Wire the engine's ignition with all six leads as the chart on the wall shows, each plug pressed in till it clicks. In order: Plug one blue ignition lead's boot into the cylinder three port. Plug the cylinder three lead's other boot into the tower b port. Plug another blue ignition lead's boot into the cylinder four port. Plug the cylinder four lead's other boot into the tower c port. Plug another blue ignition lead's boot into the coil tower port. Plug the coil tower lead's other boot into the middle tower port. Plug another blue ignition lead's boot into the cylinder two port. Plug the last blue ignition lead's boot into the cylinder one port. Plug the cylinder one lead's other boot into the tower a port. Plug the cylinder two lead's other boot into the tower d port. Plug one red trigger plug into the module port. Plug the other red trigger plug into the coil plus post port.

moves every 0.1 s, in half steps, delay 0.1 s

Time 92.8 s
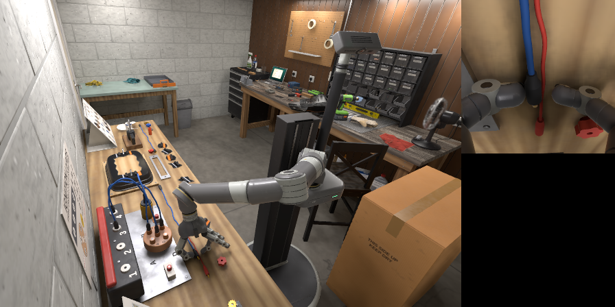C529 R481716416518595476590494544026t500475656i530625657m500525660r470624657e561620411

hold
Rt500502502m500496500
Rt500503502m500495500
Rm500495500
Rt500503501m500495500
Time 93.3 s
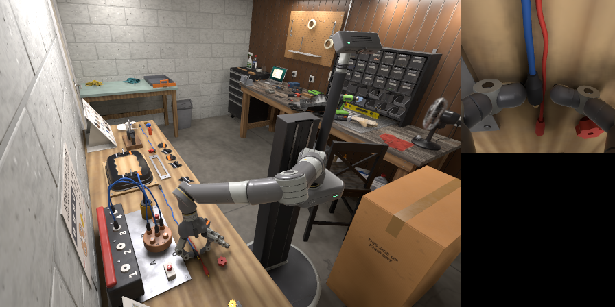C529 R481716416517596476590495544022t500476657i530625657m500522660r470624657e561620411

Rt500503501m500495500
Rm500495500
Rt500503501m500495500
Rt500499500m500499499
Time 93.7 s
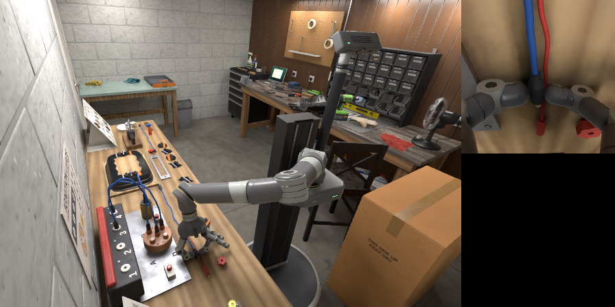C529 R481716416517596476590495544014t500479657i530625657m500516660r470624657e561620411

Rt500506497i500496503m500488494r500497503
Rt500513493i500493506m500478486r500493506
Rt500518490i500493506m500472481
Rt500517491i500492506r500492506
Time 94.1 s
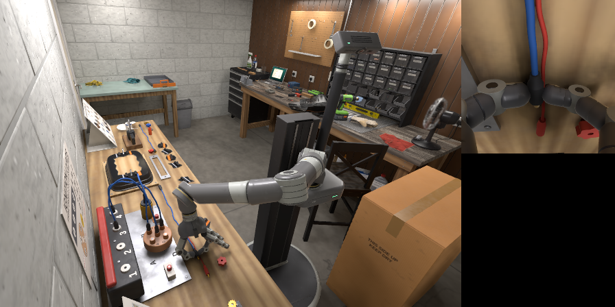C529 R481717416517596476590495544010t500480656i530622659m500514659r470622660e561620411

Ri500492506m500473482r500492506
Rr500492506
Rt500517492i500492506r500492505
Rt500517491m500472481r500492505
